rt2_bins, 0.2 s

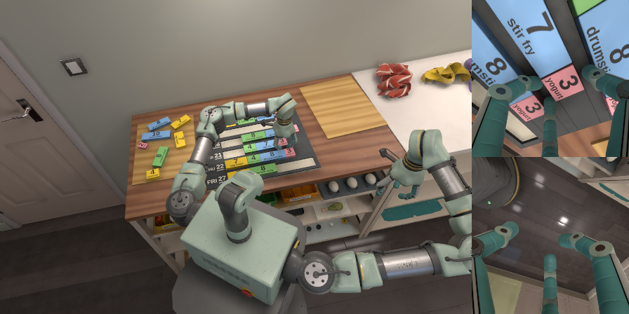R 428 -357 165, 0 0 -100, 56 -83 0, 48, tips 0 -54 147, 18 11 147, -19 10 147. L 564 95 33, 1 -1 -100, 77 64 1, 47, tips 0 54 147, 18 -10 147, -18 -11 147. Base. Camera -220 -212 1041, 50 36 -79, 48 -87 -10

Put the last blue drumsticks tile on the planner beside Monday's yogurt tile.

0 128 128 128 128 128 128 168 128 128 128 128 128 128 128 128 128 128 128 133 128 128 128 169 128 128 128 128 128 128 127 128 128 128 128 128
